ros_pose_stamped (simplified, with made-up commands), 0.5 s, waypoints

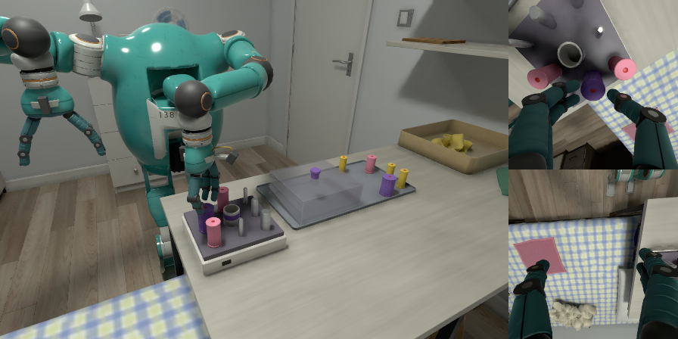R 377 -311 1034, 0 0 -100, 0 100 0, 126, tips 0 -75 146, 12 74 147, -12 74 147. L 538 -45 929, 1 2 -100, 79 -62 -1, 39, tips 0 29 145, 12 -27 147, -12 -28 147. Base. Camera 1099 -186 1310, -80 38 -46, 43 91 0
right_pose: {position: {x: 0.3769, y: -0.3106, z: 1.0342}, orientation: {x: 0.001, y: 1.000, z: 0.000, w: 0.000}}
right_gripper: {position: 0.1261}
right_thumb: {thumb_x: 0.0000, thumb_y: -0.0749, thumb_z: 0.1456}
right_index: {index_x: 0.0115, index_y: 0.0736, index_z: 0.1467}
right_middle: {middle_x: -0.0115, middle_y: 0.0736, middle_z: 0.1467}
left_pose: {position: {x: 0.5376, y: -0.0449, z: 0.9293}, orientation: {x: -0.899, y: -0.438, z: -0.008, w: 0.007}}
left_gripper: {position: 0.0393}
left_thumb: {thumb_x: 0.0000, thumb_y: 0.0290, thumb_z: 0.1451}
left_index: {index_x: 0.0115, index_y: -0.0273, index_z: 0.1467}
left_middle: {middle_x: -0.0115, middle_y: -0.0276, middle_z: 0.1466}
base: {forward: 0.0000, left: 0.0000, turn_left: 0.000}

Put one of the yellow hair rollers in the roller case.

right_pose: {position: {x: 0.3768, y: -0.3106, z: 1.0344}, orientation: {x: 0.001, y: 1.000, z: 0.000, w: 0.000}}
left_pose: {position: {x: 0.5133, y: 0.0406, z: 0.9730}, orientation: {x: -0.899, y: -0.438, z: -0.008, w: 0.008}}
left_gripper: {position: 0.0299}
left_thumb: {thumb_x: 0.0000, thumb_y: 0.0247, thumb_z: 0.1452}
left_index: {index_x: 0.0115, index_y: -0.0238, index_z: 0.1465}
left_middle: {middle_x: -0.0115, middle_y: -0.0244, middle_z: 0.1465}
base: {forward: 0.0002, left: -0.0001, turn_left: 0.000}
